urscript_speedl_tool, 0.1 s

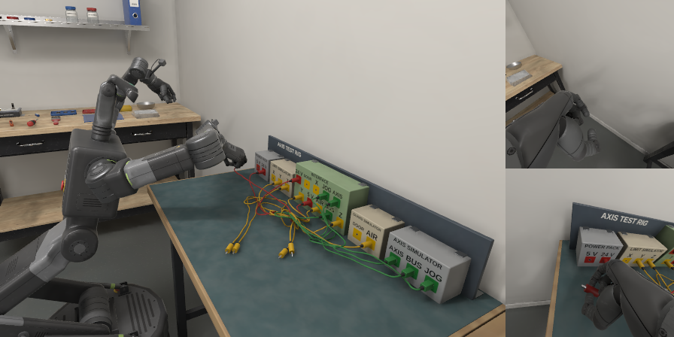R -63 484 1300, -1 93 38, 100 0 1, 1, tips 17 35 105, 19 58 108, 6 45 62, -10 43 56, -22 42 51. L -374 261 1558, 48 88 -6, -12 0 -99, 14, tips 17 -27 107, 18 -67 108, 6 -44 74, -10 -40 66, -22 -39 59. Base. Camera 531, 1 35 94, 100 -2 0

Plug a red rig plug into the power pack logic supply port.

speedl(in_tool([-0.002, 0.049, 0.019, -0.41, -0.07, 1.08]), a=5) # right
rq_move(255) # right
set_thumb([0.000, 0.000, 0.000]) # right
set_index([0.000, 0.000, 0.000]) # right
set_middle([0.000, 0.000, 0.000]) # right
set_ring([0.000, 0.000, 0.000]) # right
set_little([0.000, 0.000, 0.000]) # right
speedl(in_tool([0.002, -0.002, 0.003, 0.00, 0.00, 0.00]), a=5) # left
rq_move(219) # left
set_thumb([0.000, 0.000, 0.000]) # left
set_index([0.000, 0.000, 0.000]) # left
set_middle([0.000, 0.000, 0.000]) # left
set_ring([0.000, 0.000, 0.000]) # left
set_little([0.000, 0.000, 0.000]) # left
set_base([0.000, 0.000, -0.01])
